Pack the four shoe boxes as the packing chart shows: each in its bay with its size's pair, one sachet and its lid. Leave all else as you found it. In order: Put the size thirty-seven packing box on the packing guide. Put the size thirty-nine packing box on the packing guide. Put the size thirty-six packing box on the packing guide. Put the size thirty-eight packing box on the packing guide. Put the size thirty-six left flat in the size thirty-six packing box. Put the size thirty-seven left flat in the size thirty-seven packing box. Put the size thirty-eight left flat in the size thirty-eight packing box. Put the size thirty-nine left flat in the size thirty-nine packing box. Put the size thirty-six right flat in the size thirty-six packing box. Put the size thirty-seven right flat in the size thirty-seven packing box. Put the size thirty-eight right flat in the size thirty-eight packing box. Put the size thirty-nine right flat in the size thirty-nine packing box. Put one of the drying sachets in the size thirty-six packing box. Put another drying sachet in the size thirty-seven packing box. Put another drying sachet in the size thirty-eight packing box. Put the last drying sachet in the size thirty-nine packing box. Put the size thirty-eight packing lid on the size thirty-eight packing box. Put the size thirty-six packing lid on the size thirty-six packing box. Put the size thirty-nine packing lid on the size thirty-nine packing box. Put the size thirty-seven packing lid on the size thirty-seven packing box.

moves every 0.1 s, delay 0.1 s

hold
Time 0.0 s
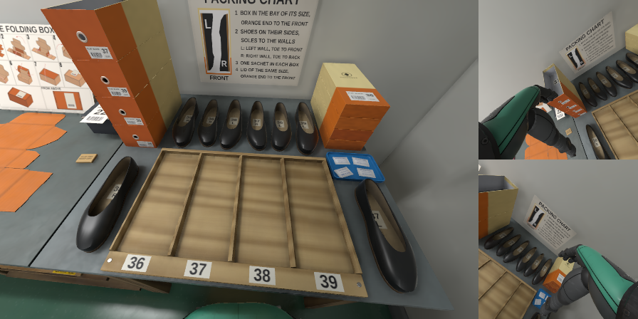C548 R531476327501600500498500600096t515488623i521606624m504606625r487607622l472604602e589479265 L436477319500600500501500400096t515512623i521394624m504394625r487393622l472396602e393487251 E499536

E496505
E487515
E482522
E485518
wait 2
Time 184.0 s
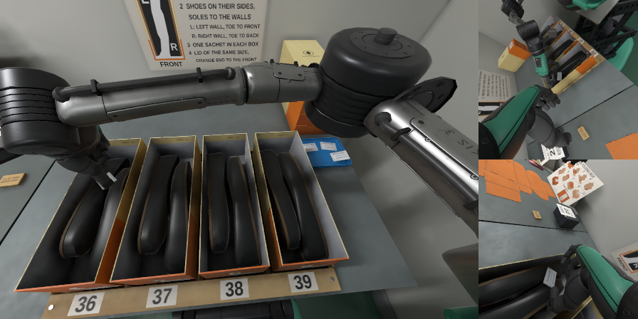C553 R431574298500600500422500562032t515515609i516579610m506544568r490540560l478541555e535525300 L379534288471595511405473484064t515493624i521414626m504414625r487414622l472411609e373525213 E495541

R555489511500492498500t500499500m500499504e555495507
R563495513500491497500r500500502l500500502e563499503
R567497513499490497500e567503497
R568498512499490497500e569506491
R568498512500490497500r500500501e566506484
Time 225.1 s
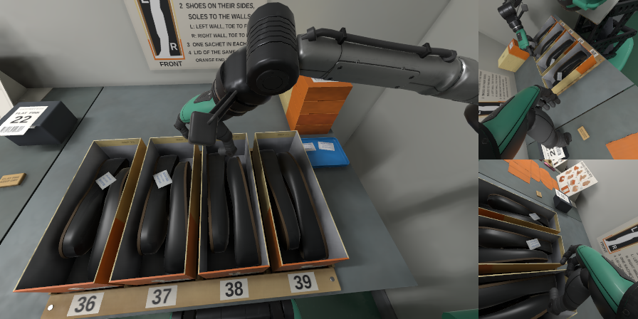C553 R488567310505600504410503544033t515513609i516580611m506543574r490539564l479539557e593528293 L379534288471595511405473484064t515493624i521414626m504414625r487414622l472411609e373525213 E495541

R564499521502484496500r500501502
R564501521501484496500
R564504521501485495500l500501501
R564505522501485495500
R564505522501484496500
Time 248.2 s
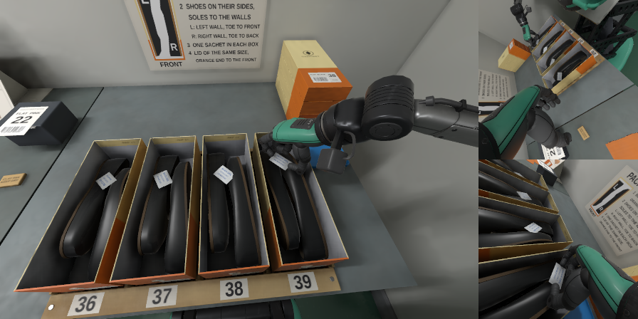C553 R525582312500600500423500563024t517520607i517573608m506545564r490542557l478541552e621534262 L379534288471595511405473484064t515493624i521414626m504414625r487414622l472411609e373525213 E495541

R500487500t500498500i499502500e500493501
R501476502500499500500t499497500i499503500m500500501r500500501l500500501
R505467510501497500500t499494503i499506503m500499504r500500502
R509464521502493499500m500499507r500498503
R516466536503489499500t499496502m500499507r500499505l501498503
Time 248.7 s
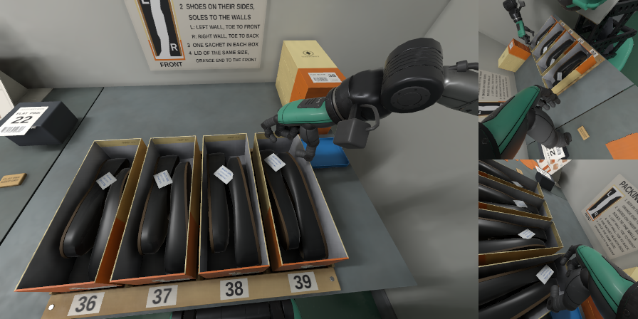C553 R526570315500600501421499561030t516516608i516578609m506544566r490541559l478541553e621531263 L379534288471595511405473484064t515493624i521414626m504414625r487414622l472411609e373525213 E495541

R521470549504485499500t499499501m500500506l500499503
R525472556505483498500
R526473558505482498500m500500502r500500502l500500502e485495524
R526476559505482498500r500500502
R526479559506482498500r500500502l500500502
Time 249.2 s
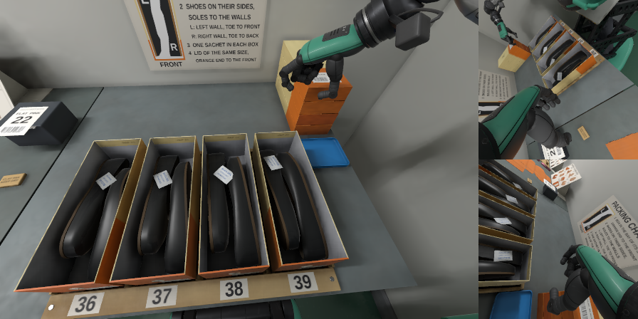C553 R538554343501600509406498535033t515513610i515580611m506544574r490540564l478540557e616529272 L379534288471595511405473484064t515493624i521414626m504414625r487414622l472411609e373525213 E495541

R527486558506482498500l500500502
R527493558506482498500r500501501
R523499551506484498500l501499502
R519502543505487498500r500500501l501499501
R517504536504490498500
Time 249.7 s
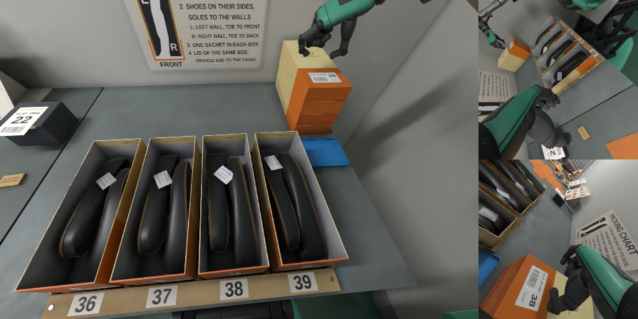C553 R550549373498598519400498503033t515513610i515580611m506543574r490540566l479539559e599527289 L379534288471595511405473484064t515493624i521414626m504414625r487414622l472411609e373525213 E495541

R512507525504493498500
R508508516503496498500
R505505508501498498500
hold
hold
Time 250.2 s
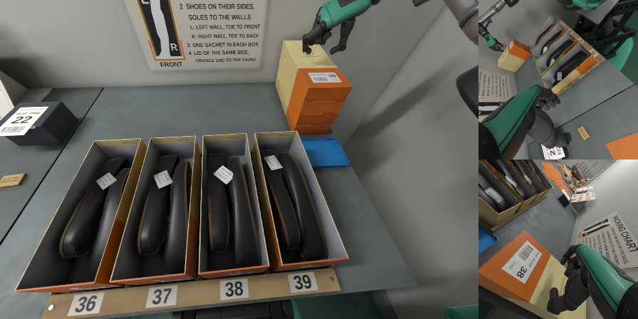C553 R555552383498598522400499492033t515513610i515580611m506543574r490540566l479539560e582523298 L379534288471595511405473484064t515493624i521414626m504414625r487414622l472411609e373525213 E495541

hold
hold
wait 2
R501500500
hold
hold
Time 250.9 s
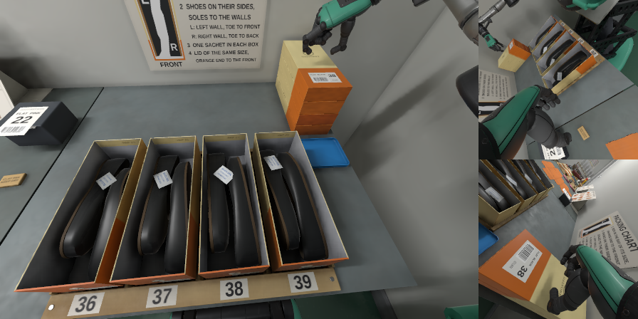C553 R555552383499598522400500493033t515513610i515580611m506543574r490540566l479539560e582523298 L379534288471595511405473484064t515493624i521414626m504414625r487414622l472411609e373525213 E495541

hold
Rt500498501i500503501m500500502
Rt501489508i500516504m499505515r499501505l500500502
Rt501473510i502531503m498531537r498512531l500501518
Rt501461502i504541497m498560538r496548548l496523541
Rt499462490i506534492m499573521r497584534l492565537
Rm500562499r499574512l489584506
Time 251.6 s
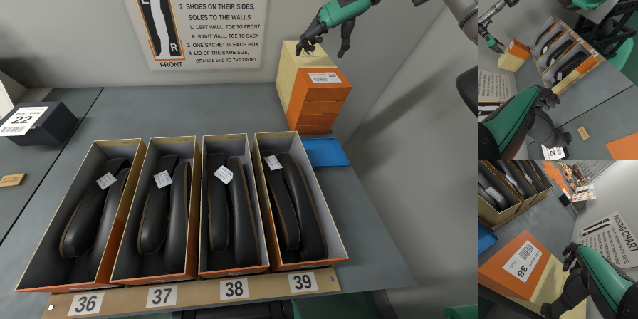C553 R555552383499598522400500493096t516482619i518617613m504583615r488563608l477546590e582523298 L379534288471595511405473484064t515493624i521414626m504414625r487414622l472411609e373525213 E495541

Rr501543493l491563486
Rt502493494m500514494r501515493l498529480
Rm500501500r500507497l502505495
R501503500t500504504i500495504m500495504r500499503l504498503
R502509502
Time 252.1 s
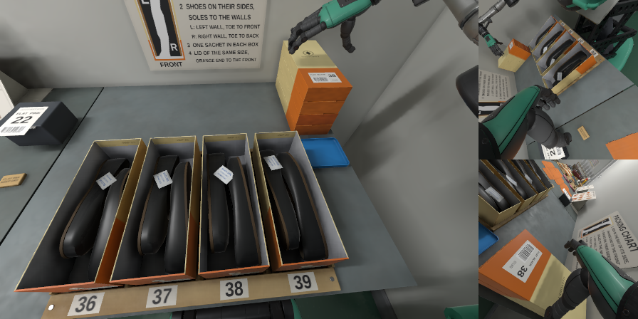C553 R555552383498598522400500493096t515465607i521629607m504629609r487628607l469623586e582523298 L379534288471595511405473484064t515493624i521414626m504414625r487414622l472411609e373525213 E495541

R502517502500499499500t500504504i500496504m500495504r500494504l502496504
R501524502t500504503i500497503m500496504r500497502
R501522501i500497503
R501515500t500503502i500496503m500498502
R500507499t500501500i500499500
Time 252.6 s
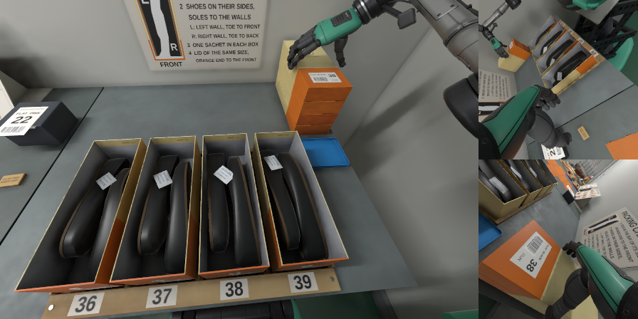C553 R556562384499598522400501492096t515471613i521623613m504622616r488622612l471618591e582527298 L379534288471595511405473484064t515493624i521414626m504414625r487414622l472411609e373525213 E495541

R500503500t500506504i500496502m500497501
R500500500t500499500i500501500m500499500
Rt500505503i500497502m500497501
Rt500511505i500494503m500496501
Rt498499499i501498502m500499501r499499502
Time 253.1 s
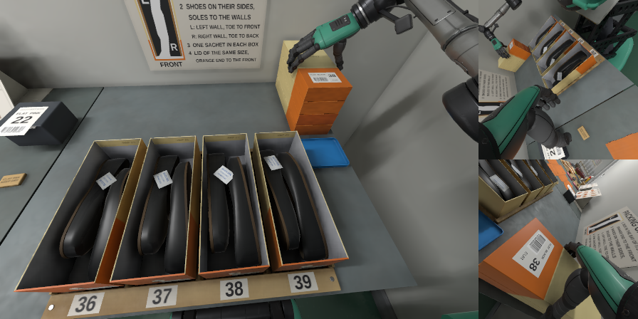C553 R556564384499598522400501492096t515475616i521620615m504620616r488622612l471618591e583528298 L379534288471595511405473484064t515493624i521414626m504414625r487414622l472411609e373525213 E495541

Rt490500500i503504498m500496503r499494504
Rt491507503i505508496m499492502r499491504
Ri504507496m499490503r499491504
Ri501503498m499491502r499490503
Ri499502500m500491502r499490503
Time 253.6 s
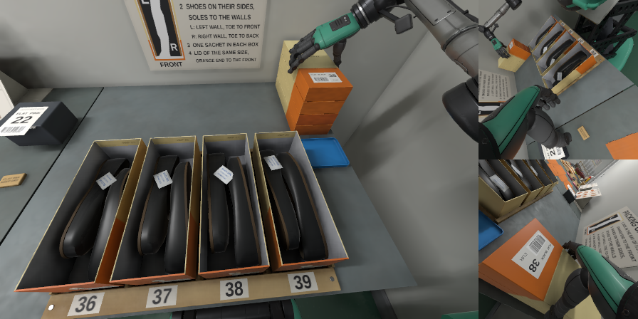C553 R556564384499598522400501492096t506481619i526625612m503613619r486613617l471618591e583528298 L379534288471595511405473484064t515493624i521414626m504414625r487414622l472411609e373525213 E495541

Rm500491501r499490503
Rt499506502i499501500r499490503
Rt499508503i500503498m500495501r500490502
Ri500504497r500491502
Ri500503498
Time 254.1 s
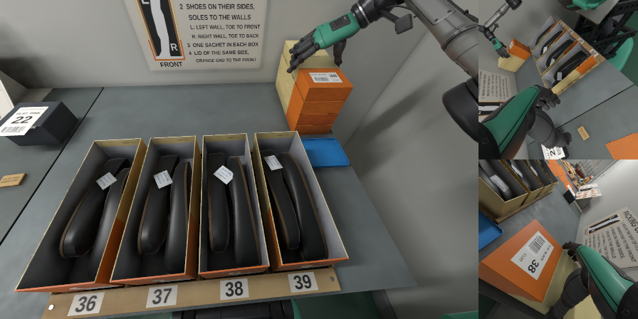C553 R556563384499598522400501492096t506480618i524628611m503609620r485608618l471618591e583528298 L379534288471595511405473484064t515493624i521414626m504414625r487414622l472411609e373525213 E495541

hold
hold
R500496499
R499492498e504494499
R495486491
R490483482500500501500
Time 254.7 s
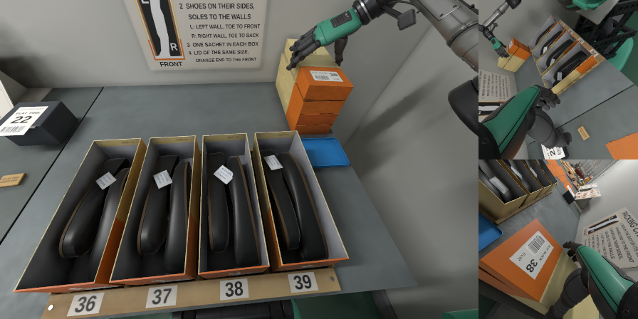C553 R555561383499598522400501492096t506480618i524630610m503608620r485606619l471618591e584527297 L379534288471595510405473484064t515493624i521414626m504414625r487414622l472411609e373525213 E495541

R482486470i500502499m500496501
R473491460500499502500m500496500r500495501
R467496453501499502500t500502501i500502499
R464499449501499503500t499501500i500501499m500499500e530507476
R475500465e518502484
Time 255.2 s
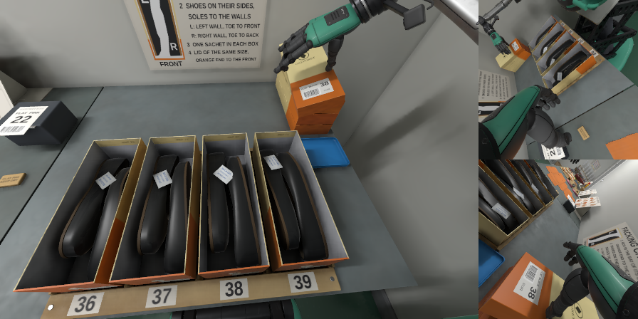C553 R542556364497597524400499491096t505488622i525633609m503603621r485599620l471618591e601530288 L379534288471595510405473484064t515493624i521414626m504414625r487414622l472411609e373525213 E495541

R490500487
R498501499
hold
hold
hold
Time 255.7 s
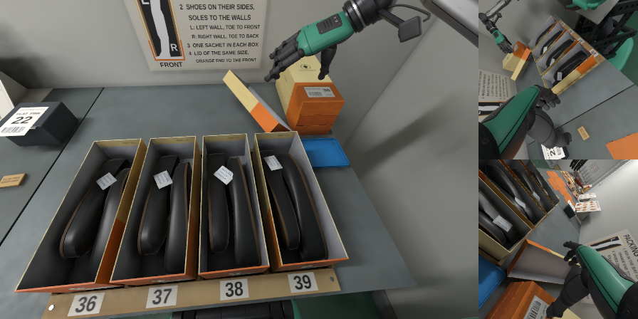C553 R538557358495597523400498491096t504489621i525633608m503603621r485598621l471618591e606531284 L379535288471595510405473484064t515493624i521414626m504414625r487414622l472411609e373525213 E495541

hold
hold
hold
hold
hold
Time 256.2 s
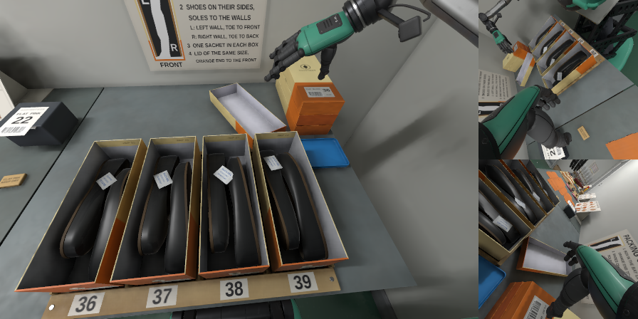C553 R538556358495597523400497490096t504489621i525633608m503603621r485598621l471618591e605531284 L379535288471595511405473484064t515493624i521414626m504414625r487414622l472411609e373525213 E495541

hold
R499492495498503504500t510490497i497484510m501514498r502511497l500497503 L509501504500499499500t500496500i500502500m500503500r500503500l500501500
R497484489496507508500t511483493i497491505m501518494r501522491l500501499 L520503510501498497500t500491500i500508500m500509500r500509500l500507500
R496472482494513514500t508483492m501517494r501521491 L534504517502497495500t500488500i500511500m500512500r500512500l500509500
R494462475491517520500i499501498m500509495r501516493 L546506523502495493500t500489500i500511500m500512500r500512500l500507499
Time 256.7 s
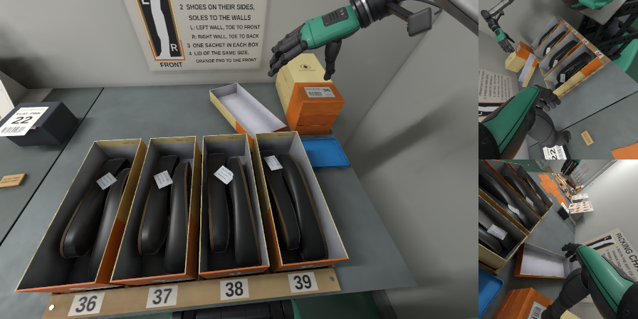C553 R536552354489597520401489498096t513477618i522622615m504617618r487613616l471618592e607531282 L385536291474596511405476482053t515488624i521419626m504420625r487419622l473416610e373525214 E495541

R494456470489520523500 L554507527502495492500t500490500i500512500m500511500r500511500l500508499
R493455469488521524500t501499499 L557508528503495491500t500492500i500506500m500505500r500506500l500510500
R492454469488521525500e523492464 L559508529503494490500t500497500i500505500m500504500r500504500l500504500
R491454468488521525500 L559508529503494490500t500497500l500504500
R492456468488520524500 L558508529503494491500t500498499i500504499l500502500
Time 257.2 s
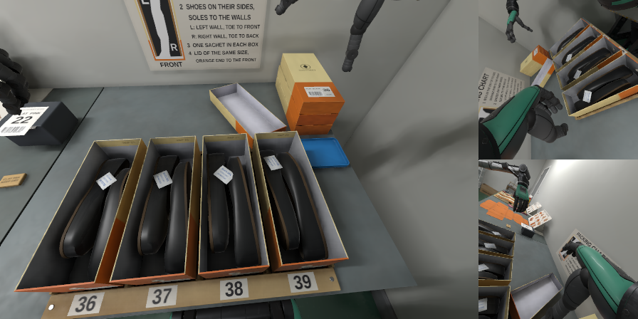C553 R531527338454588512421453540096t515471613i521623613m504623615r488624611l471619590e620529266 L415540306488599512404492472029t515476624i521431626m504432625r487432622l473428609e373525224 E495541

R493460471489518522500 L558508529504494491500t500499500i500501500l500502500e504502528
R494470478491514518500 L559509529504494491500t500499500l500501500e507503532
R496480485494509512500 L559508530504494490500e509504534
R498491493497504506500 L558509530503494490500e512505536
R499496499 L558509530503494491500e515505537
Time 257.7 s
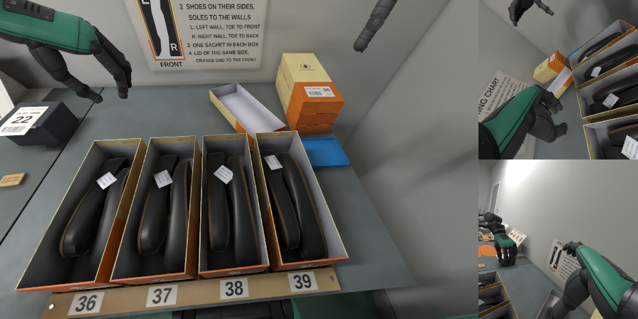C553 R528510326432572514452442566096t515471613i521623613m504623615r488624611l471619590e626526250 L447544322503599517408509461026t515474624i521433626m504433625r487432622l473430609e376527242 E495541

L558510530504494491500e517506536
R500501500500500500500 L557513529504495492500
L554520528503496494500
L551528528502497496500
L548536527
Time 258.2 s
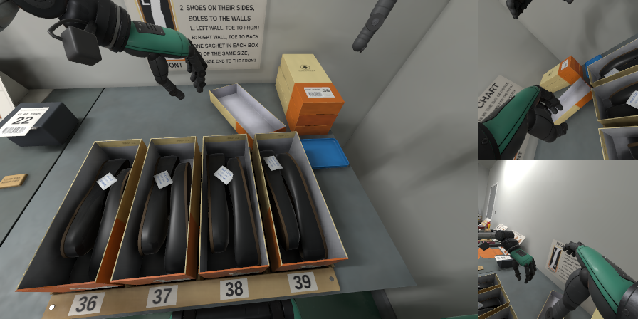C553 R527510326431571514453441566096t515471613i521623613m504623615r488624611l471619590e626526250 L478553338514597521414522454026t515474624i521433626m504433625r487432622l473430609e386532263 E495541

L546540526e531513530
L540542522e529513525
L532541518e525515518
L520534512
L510523507
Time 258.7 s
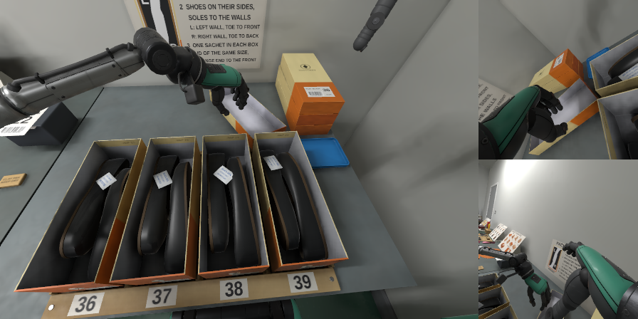C553 R527510326431571514453441566096t515471613i521623613m504623615r488624611l471619590e626526249 L499574350515597521414523454026t515474624i521433626m504433625r487432622l473430609e402539278 E495541

L503512503
hold
L500500500
hold
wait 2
L500505499t500495500i500506500m500505500r500506500l500505500
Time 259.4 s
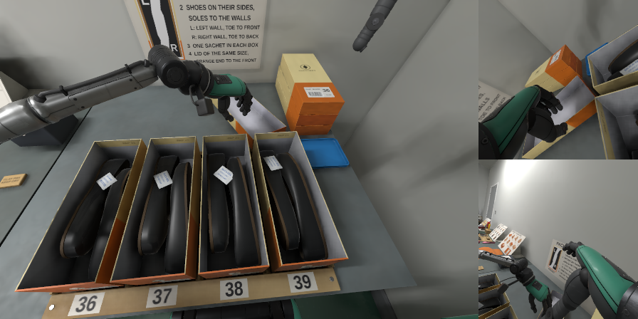C553 R527510326431571514453441566096t515471613i521623613m504623615r488624611l471619590e626526250 L500578351515596522415524454026t515474624i521433626m504433625r487432622l473430609e405542280 E495541

L500512499500501500500
L500519499i500507500m500505500r500506500l500505500
L500524498t500496500i500507500m500505500r500506500l500505500
L501523499t500496500i500507500m500505500r500506500l500505500
L501518499t500496500i500507500m500505500r500506500l500505500
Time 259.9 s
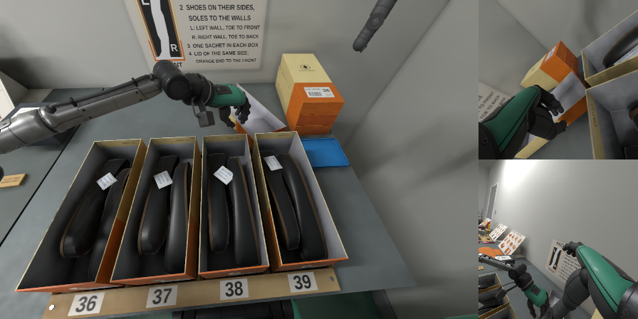C553 R527510326431571514453441566096t515471613i521623613m504623615r488624611l471619590e626526250 L501586351515596522414524454014t515469624i521440626m504438625r487439622l473435609e405545279 E495541

L500510499500501500500t500496500i500507499m500505500r500506500l500506500
L500504499t500496500m500505500r500506500l500506500
L500501500t500496500m500505500l500506500
Li500501500m500505500l500505500
Lt501491497i500505498m500502499r500503499l500506500
